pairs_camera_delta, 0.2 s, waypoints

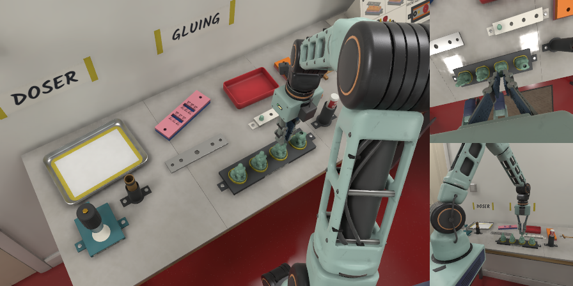R 180 -20 969, -3 53 85, 85 -43 30, 11. Base. Camera 906, 1 -54 -84

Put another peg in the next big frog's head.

position x=+0 y=+2 z=+3 rotation rx=+0.0 ry=+0.1 rz=-0.1 grip=-4
